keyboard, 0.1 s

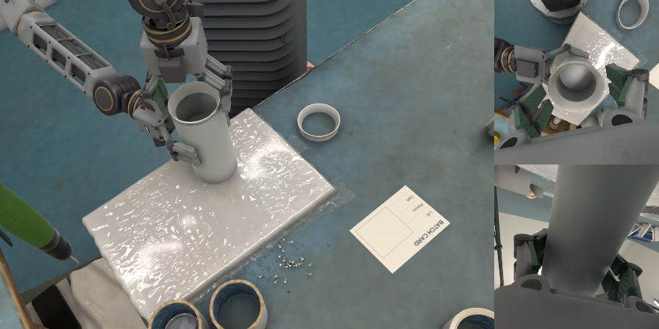R -149 630 473, 85 -1 -53, 53 -1 85, 89. L -155 535 478, 0 100 1, 100 0 -5, 99. Camera 742, -10 84 54, 99 12 0

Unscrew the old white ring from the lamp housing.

R> x10 L> e9
